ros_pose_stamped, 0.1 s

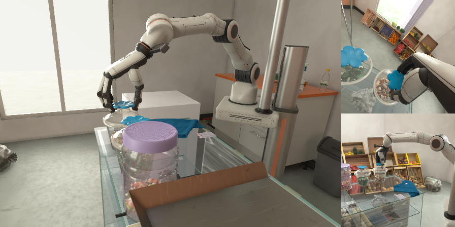R 412 755 157, 0 1 -100, 75 66 1, 58, tips 22 24 177, 30 103 178, 6 103 178, -18 97 173, -39 100 155. Camera -18 1386 391, 35 -88 -32, -92 -38 4
pose: {position: {x: 0.4119, y: 0.7551, z: 0.1575}, orientation: {x: 0.413, y: 0.911, z: 0.003, w: 0.001}}
gripper: {position: 0.0579}
thumb: {thumb_x: 0.0215, thumb_y: 0.0237, thumb_z: 0.1766}
index: {index_x: 0.0297, index_y: 0.1032, index_z: 0.1782}
middle: {middle_x: 0.0060, middle_y: 0.1026, middle_z: 0.1780}
ring: {ring_x: -0.0177, ring_y: 0.0973, ring_z: 0.1729}
little: {little_x: -0.0387, little_y: 0.0995, little_z: 0.1551}

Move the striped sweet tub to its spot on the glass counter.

pose: {position: {x: 0.4123, y: 0.7551, z: 0.1583}, orientation: {x: 0.413, y: 0.911, z: 0.003, w: 0.000}}
gripper: {position: 0.0763}
thumb: {thumb_x: 0.0215, thumb_y: 0.0137, thumb_z: 0.1766}
index: {index_x: 0.0298, index_y: 0.1152, index_z: 0.1782}
middle: {middle_x: 0.0060, middle_y: 0.1176, middle_z: 0.1780}
ring: {ring_x: -0.0177, ring_y: 0.1123, ring_z: 0.1729}
little: {little_x: -0.0387, little_y: 0.1145, little_z: 0.1551}
